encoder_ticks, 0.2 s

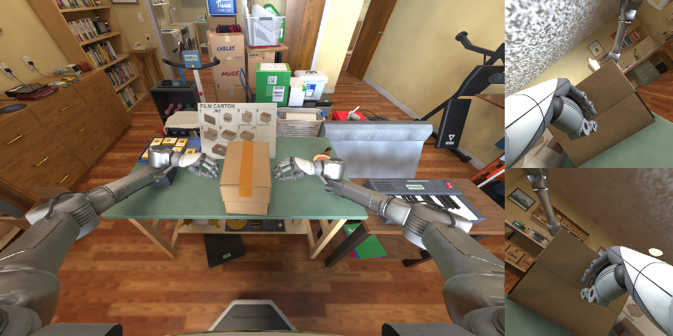R joints 40 45 -61 67 -14 61 63, 620 -116 914, 3 77 -64, 3 64 77, 10, tips 16 38 134, 25 64 136, 6 64 135, -11 64 131. L joints 43 46 -57 59 -27 72 71, 630 171 916, -4 -64 -76, 3 76 -65, 11, tips 16 -37 134, 25 -64 136, 7 -64 135, -11 -65 131. Torso joints 767. Base. Head 0 46. Camera 137 0 1467, 69 0 -72, 0 -100 0
2498,2555,1352,2814,1893,2739,2765,10,16,38,134,25,64,136,6,64,135,-11,64,131,2539,2571,1396,2716,1738,2862,2860,11,16,-37,134,25,-64,136,7,-64,135,-11,-65,131,767,0,0,2048,2047,2568

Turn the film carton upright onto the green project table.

2501,2545,1350,2803,1895,2746,2762,10,16,37,134,25,64,135,6,63,135,-11,65,132,2532,2563,1402,2721,1744,2853,2855,11,16,-36,134,25,-64,135,7,-64,135,-11,-65,131,767,0,0,2048,2047,2568
